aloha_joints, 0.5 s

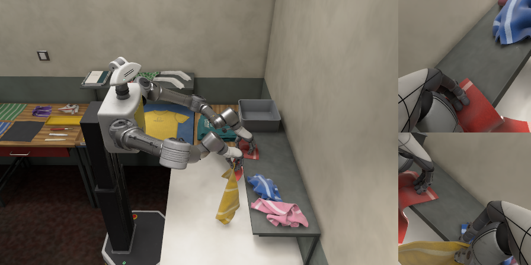R joints 101 69 -118 129 33 -48 100, 621 -187 404, 8 1 -100, 98 18 9, 0, tips 17 42 135, 24 55 136, 2 52 135, -12 50 131. L joints 56 29 -53 101 36 -79 49, 695 13 339, 0 0 -100, -93 37 0, 48, tips 13 -19 134, 25 -83 135, 7 -82 135, -11 -83 131. Torso joints 904. Base. Camera 450 -1328 1485, -1 80 -61, 100 1 0
[0.979, 0.499, -0.927, 1.761, 0.625, -1.386, 0.858, 0.46, 0.013, -0.019, 0.134, 0.025, -0.083, 0.135, 0.007, -0.082, 0.135, -0.011, -0.083, 0.131, 1.763, 1.201, -2.066, 2.251, 0.573, -0.837, 1.754, 0.00, 0.017, 0.042, 0.135, 0.024, 0.055, 0.136, 0.002, 0.052, 0.135, -0.012, 0.050, 0.131, 0.904, 0.000, 0.000, 0.000]

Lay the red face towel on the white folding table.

[0.975, 0.497, -0.929, 1.758, 0.621, -1.381, 0.857, 0.46, 0.013, -0.018, 0.134, 0.025, -0.083, 0.135, 0.007, -0.083, 0.135, -0.011, -0.082, 0.132, 1.763, 1.201, -2.066, 2.250, 0.573, -0.836, 1.753, 0.00, 0.021, 0.075, 0.119, 0.020, 0.034, 0.126, 0.006, 0.042, 0.130, -0.011, 0.051, 0.132, 0.904, 0.000, 0.000, 0.000]
